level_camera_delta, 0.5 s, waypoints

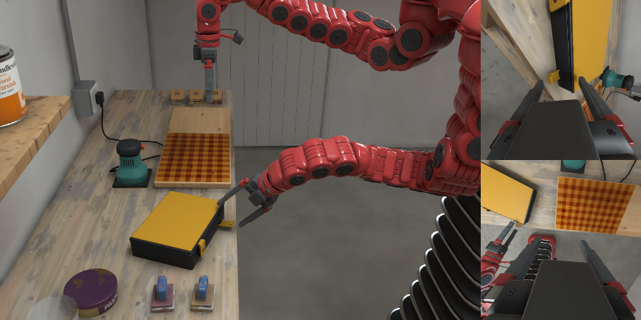R -83 482 1240, 0 100 0, -2 0 100, 80. L -16 733 1007, -64 74 22, -70 -67 23, 72. Camera 793, 0 49 87, 100 -1 0

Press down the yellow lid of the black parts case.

R500500500500500500500 L488512506500500501500
